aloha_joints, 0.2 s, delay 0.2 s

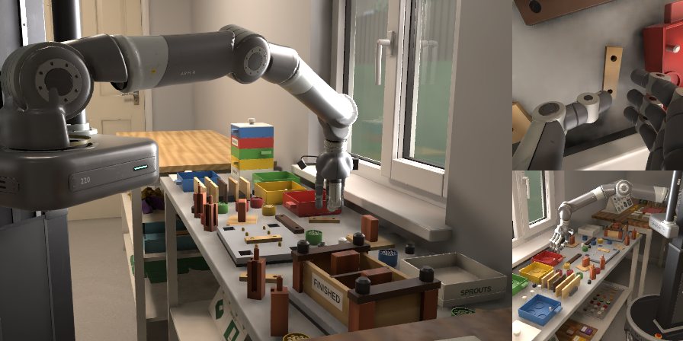R joints -65 77 18 42 -31 66 -60, 276 755 805, -8 15 -99, -45 88 17, 23, tips 0 7 164, 30 53 178, 0 52 178, -30 52 178. Torso joints 778. Base. Camera 752 -580 1176, -47 87 -18, 88 47 0
[-1.137, 1.337, 0.319, 0.725, -0.538, 1.159, -1.056, 0.15, 0.000, 0.007, 0.164, 0.030, 0.053, 0.178, 0.000, 0.052, 0.178, -0.030, 0.052, 0.178, 0.778, 0.000, 0.000, 0.000]

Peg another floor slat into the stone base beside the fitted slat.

[-1.143, 1.392, 0.318, 0.689, -0.535, 1.137, -1.054, 0.15, 0.000, 0.007, 0.164, 0.030, 0.053, 0.178, 0.000, 0.053, 0.178, -0.030, 0.052, 0.178, 0.778, 0.000, 0.000, 0.000]
